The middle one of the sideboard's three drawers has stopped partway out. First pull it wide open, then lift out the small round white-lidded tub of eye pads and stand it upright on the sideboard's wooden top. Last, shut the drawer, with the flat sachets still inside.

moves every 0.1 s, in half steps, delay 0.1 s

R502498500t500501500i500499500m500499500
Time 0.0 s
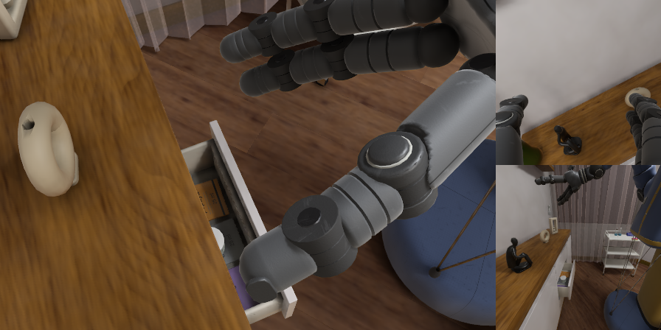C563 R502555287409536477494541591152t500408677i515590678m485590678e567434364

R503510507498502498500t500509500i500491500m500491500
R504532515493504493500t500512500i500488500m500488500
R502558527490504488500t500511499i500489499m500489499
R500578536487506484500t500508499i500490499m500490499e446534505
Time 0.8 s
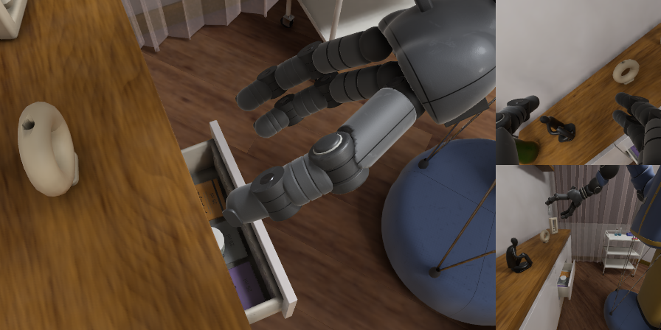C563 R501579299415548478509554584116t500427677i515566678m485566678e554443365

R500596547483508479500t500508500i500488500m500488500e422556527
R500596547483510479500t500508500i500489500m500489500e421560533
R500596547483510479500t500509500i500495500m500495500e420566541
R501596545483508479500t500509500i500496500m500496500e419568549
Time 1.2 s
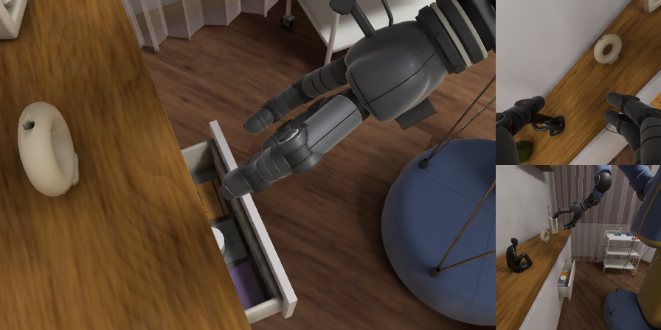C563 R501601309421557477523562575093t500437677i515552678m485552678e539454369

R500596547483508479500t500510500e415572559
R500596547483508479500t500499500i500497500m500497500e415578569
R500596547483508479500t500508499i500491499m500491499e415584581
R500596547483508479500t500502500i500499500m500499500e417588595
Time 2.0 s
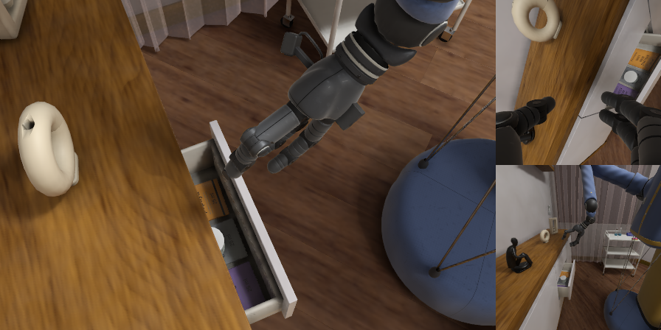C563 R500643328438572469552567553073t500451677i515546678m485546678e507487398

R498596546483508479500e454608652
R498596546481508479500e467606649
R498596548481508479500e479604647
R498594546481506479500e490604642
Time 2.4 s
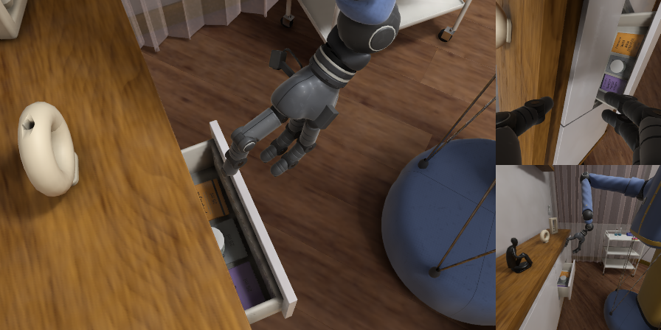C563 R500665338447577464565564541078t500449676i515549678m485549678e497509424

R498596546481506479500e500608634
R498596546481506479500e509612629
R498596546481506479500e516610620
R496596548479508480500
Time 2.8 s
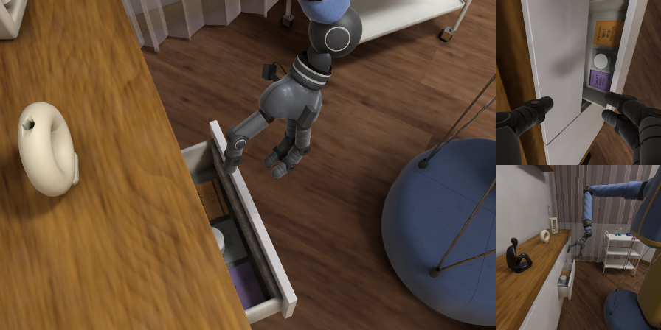C563 R500686348457580458577557529078t500449676i515549678m485549678e496531450

R496596546481508481500
R497592544481506481500
R498576534485504483500e530580572
R499556528488504488500e535576571
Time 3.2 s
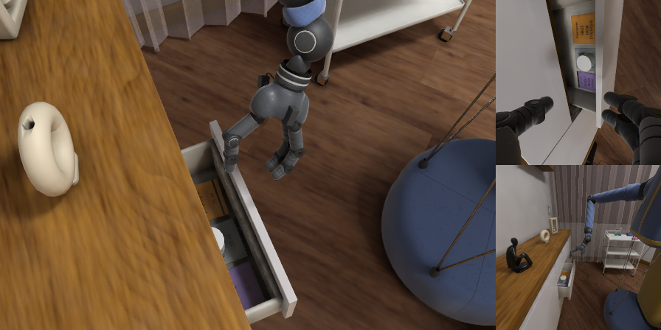C563 R499706358465579450586548517078t500449676i515549678m485549678e500551468

R499532516e528554553
R499510506496500497500e514522527
R500500498498500500500
hold
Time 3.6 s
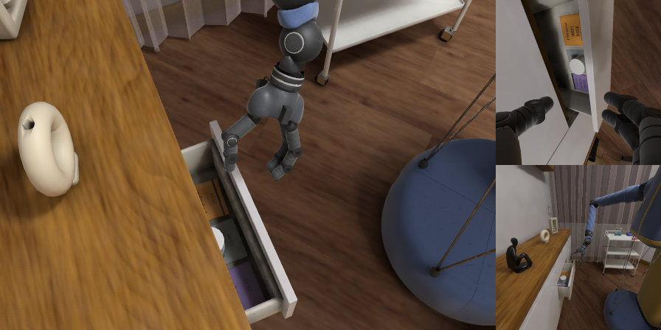C563 R499713361468579447588545514078t500449676i515549678m485549678e505562478

Rt500501500i500499500m500499500
R499508492t500509500i500491500m500491500e504520501
R497528483t500512500i500488500m500488500e510548502
R494550473t500512500i500488500m500488500e519578507
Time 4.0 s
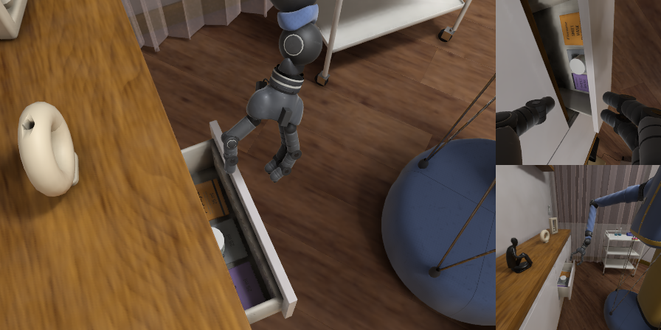C563 R499714360468578447588545514069t500454676i515545678m485545678e506563478

R491562468t500512500i500488500m500488500e519588495
R493570470t500512500i500488500m500488500e518586487
R494568475t500512500i500488500m500488500e525588494
R499566484t500510500i500489500m500489500e535588508
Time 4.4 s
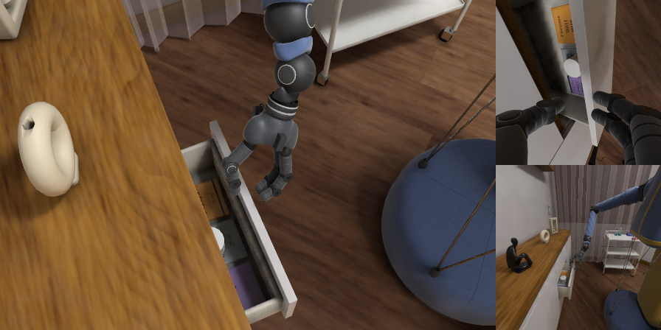C563 R497728354468579447588545514039t500469676i515530678m485530678e509579477

R501560494t500506499i500496499m500496499e536580512
R500552498t500502500i500498500m500498500e534570512
R500546498t500504499i500497499m500497499e527554507
R502532500t500504499e516534499
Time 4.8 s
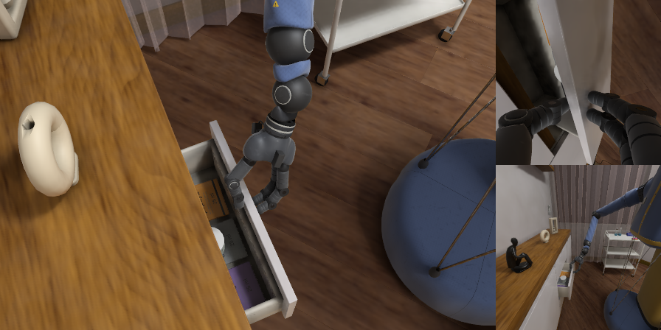C563 R497741352468579447588545514025t500476676i515524678m485524678e516596479

Rt500505498i500496499m500496499e507514497
R502502500t500505498i500496499m500496499
Rt500506498i500495499m500495499
Rt500507498
Ri500495499m500495499
R508500501t500508498i500494499m500494499
R517500507t500509497
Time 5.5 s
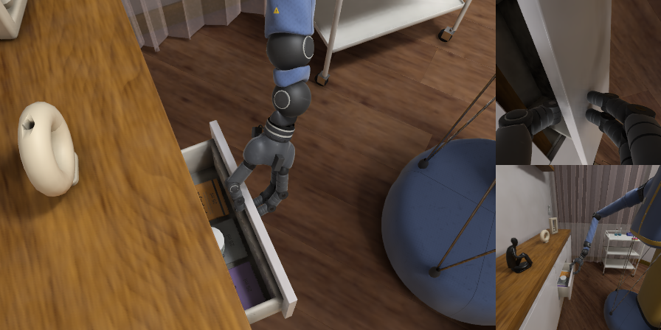C563 R497744352468579447588545514023t500477676i515522677m485522677e518600479

R534500514
R555502521t500511496i500493498m500493498
R572502530t500512496
R585502535t500513496i500492498m500493498
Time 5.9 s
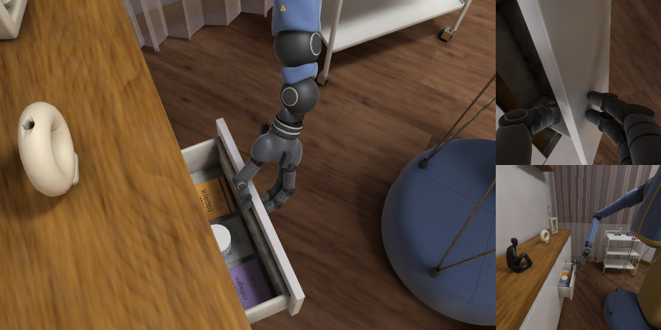C563 R502744355469579447588545514022t500477676i515521677m485521677e520600482

R591502538t500513495m500492497e548530555
R595502540t500514495i500491497m500491497e553532560
R589502537t500515495
R579502534
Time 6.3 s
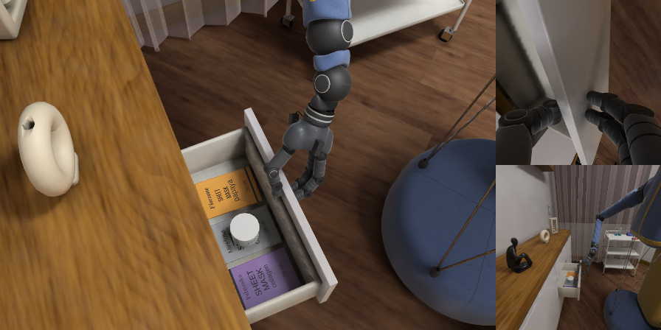C563 R520744362469579447588545515021t500477676i515521677m485521677e527605492

R564502527
R551502521
R540502517
R534502514
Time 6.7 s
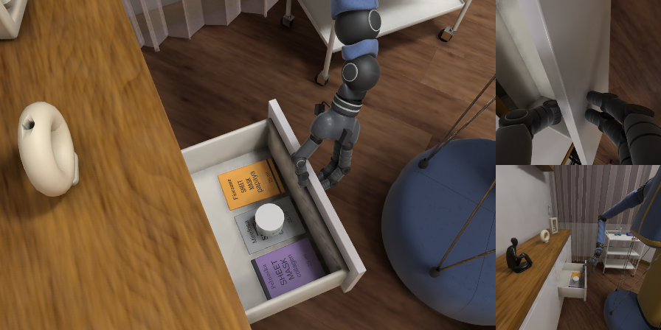C563 R533744368469579447588545515021t500478675i515521677m485521677e533607498

R527502511
R513502506
Rt500514495e500500498
hold
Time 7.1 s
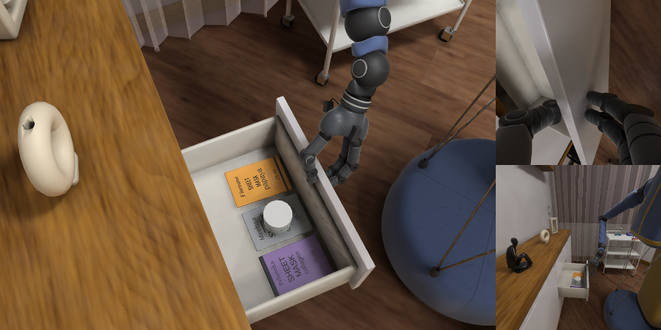C563 R537744369469579447588545515021t500477676i515521677m485521677e535608499

hold
hold
R507500505t500507498i500496499m500496499
R508498503t500501500i500500501m500500501
R508496503t500499500i500502500m500502500
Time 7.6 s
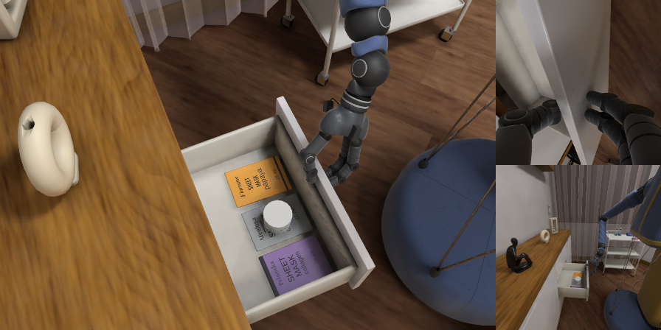C563 R537744369469579447588545515022t500476676i515521677m485521677e534607499

R508490503t500498500i500503500m500503500
R503476505500498498500t500498499i500504499m500504499
R499460506499494494500t500494499i500509500m500509500
R495438507500490488500t500484500i500517501m500517501
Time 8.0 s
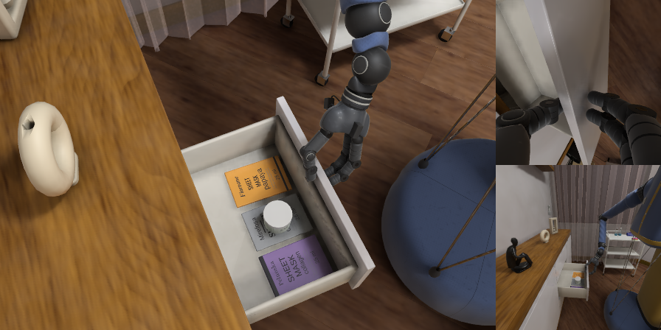C563 R538741370470579447588544516030t500472676i515524677m485524677e534606500

R488422508501484482500t500477500i500523501m500523501e475412530
R472418509500480478500t500478501i500524501m500524501e467400525
R456430509500476474500t500486500i500516500
R439454504501474472500
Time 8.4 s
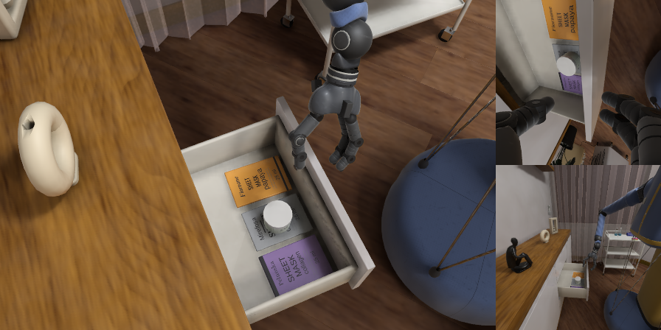C563 R534726372487582444591533526079t500448677i515549678m485549678e530590506

R421476501503476472500
R411494499503476472500e450458449
R409502499502476474500e446470434
R409514497502478476500e448486424
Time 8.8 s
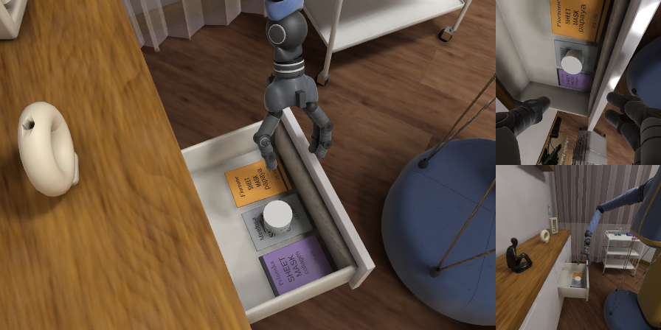C563 R518723372513582444590515542088t500444677i515554678m485554678e522578501

R418526494502480478500
R437546491501484482500
R459564493502490488500
R483580493
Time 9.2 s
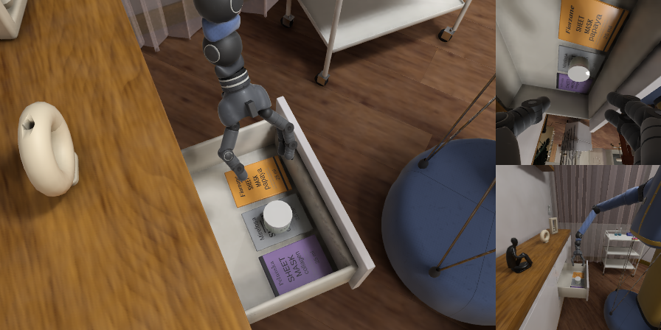C563 R503730372532579447585501553088t500444677i515554678m485554678e512578485

R497582493
R503568494
R503548494
R502526498
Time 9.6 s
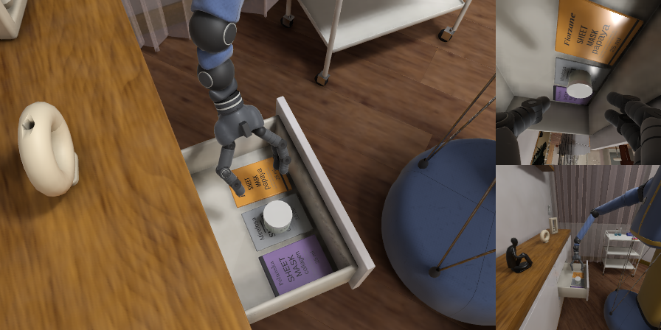C563 R502746370534578448584500554088t500444677i515554678m485554678e512590475

hold
hold
R502496498
hold
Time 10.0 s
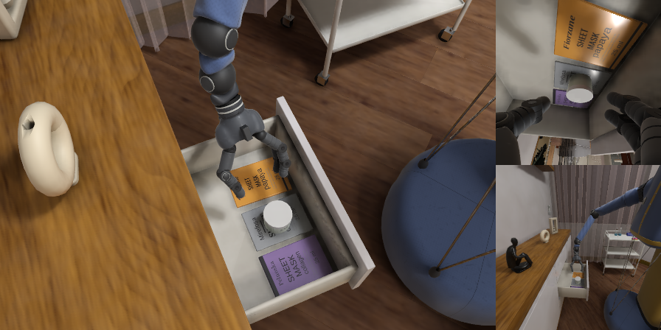C563 R502748370533579448584500554088t500444677i515554678m485554678e512592473

hold
R502496498
hold
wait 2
R508510489e497510481
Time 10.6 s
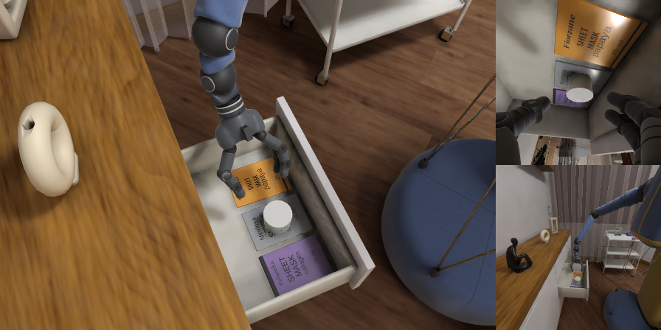C563 R502748370533579448584500554088t500444677i515554678m485554678e512592473

R516526476
R522538465
R524544464500500500500
R522544465
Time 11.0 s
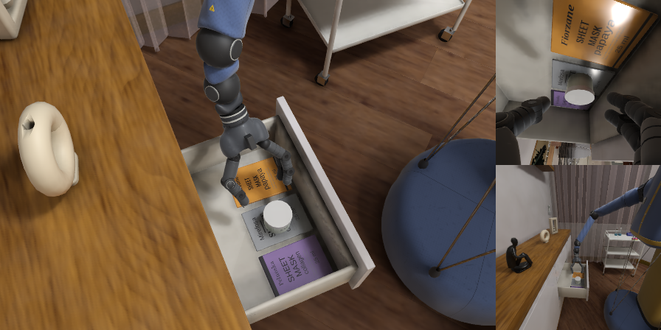C563 R505753366533579448584500554088t500444677i515554678m485554678e512596469

R521542471
R516538474
R516536476
R514532478
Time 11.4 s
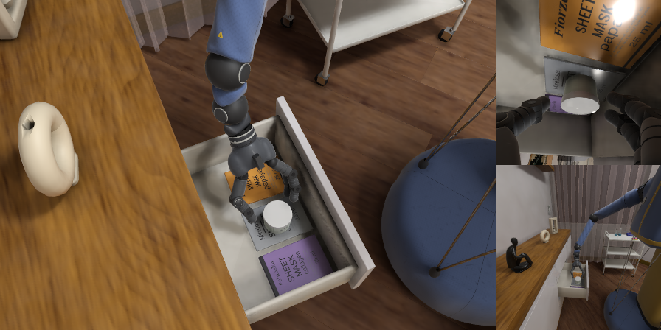C563 R509763360534579448584500554088t500444677i515554678m485554678e514604462

R513526482
R508514489
hold
hold
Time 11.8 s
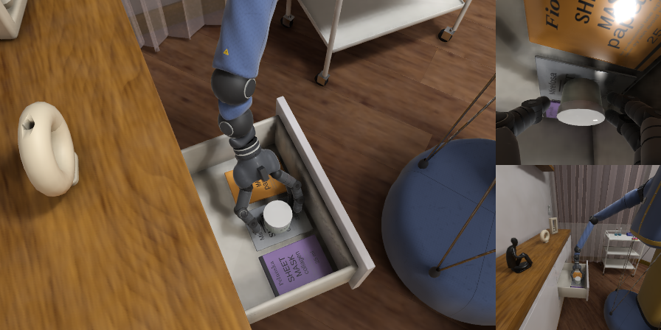C563 R511769356534579448584500554088t500444677i515554678m485554678e515609457

hold
Rt500509500i500492500m500492500
Rt500512500i500488500m500488500
Rt500512500i500488500m500488500
Rt500512500i500488500m500488500
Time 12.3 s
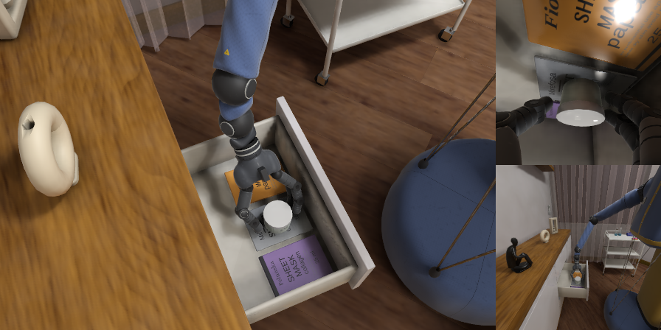C563 R511769356533579448584500554075t500451677i515548678m485548678e515609457

Rt500502500i500498500m500498500
Rt500504499i500497499m500498499
Rt500507499i500495499m500496499
Rm500495499
Rt500509499i500493499m500493499
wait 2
R500480500
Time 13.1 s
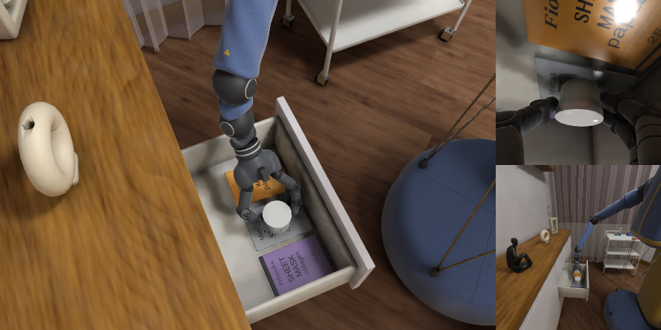C563 R511769356533579448584500554063t500457677i515543678m485542678e515609457

R500458500
R498430498
R496408497e479440531
R494394497
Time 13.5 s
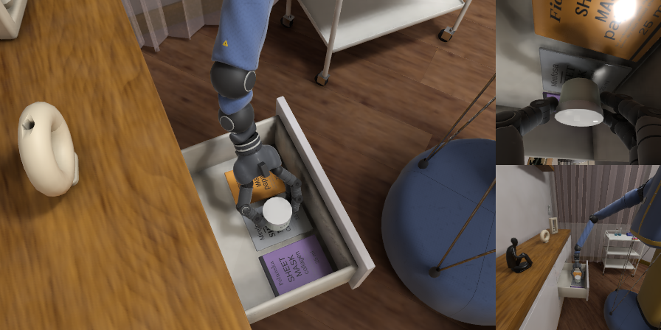C563 R511761356533579448584500554063t500457677i515543678m485542678e513604461

R494390497
R497388495500502498500
R495388493500506498500
R494388487498512500500e496440546
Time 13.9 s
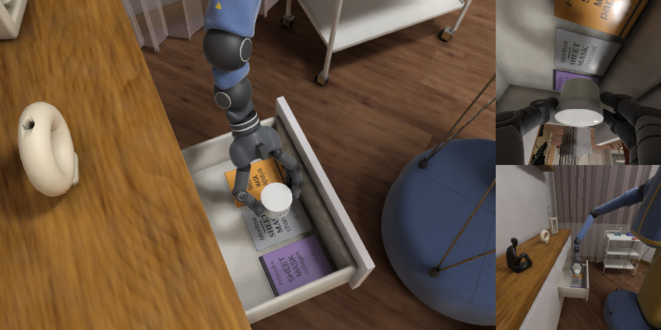C563 R510739356532579448585500553063t500457677i515543678m485542678e510589471

R492390485498518500500
R491388480500524498500
R491390478500528498500
R492392474498532500500e514464547
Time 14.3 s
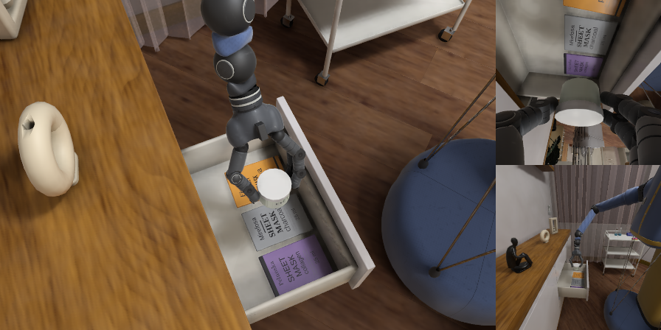C563 R508716352525579444591500541063t500457677i515543678m485542678e510577482

R492398474498536500500
R489398472498538500500
R491400472500538498500
R491398470500536500500e505468521
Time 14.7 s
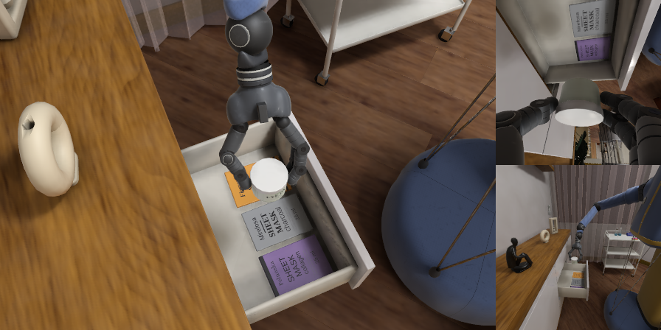C563 R505695347510579439599500517063t500457677i515543678m485542678e513570491

R491396470498536500500e501464516
R491398470498538500500e498466510
R493398470500538500500e492466497
R493398470500536500500e488462488
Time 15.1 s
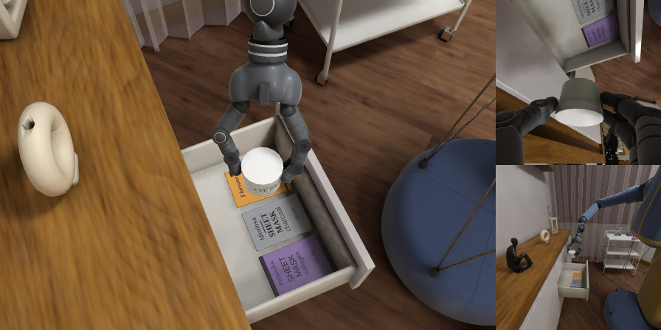C563 R502673341493579439599500489063t500457677i515543678m485542678e514563494

R489398468500536500500e481458479
R484404465500538500500e474454463
R470406460500538500500e468448448
R453418456500534500500e466448437
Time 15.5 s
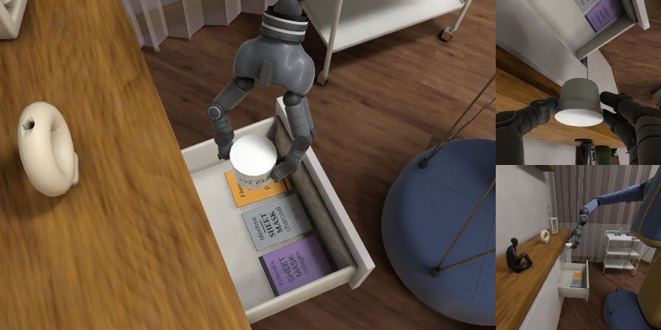C563 R499653335477579443593500463063t500457677i515543678m485542678e509554489

R435432451500532500500e465452431
R420456448502526500500
R409472448502520500500
R407492452500516500500e479496444
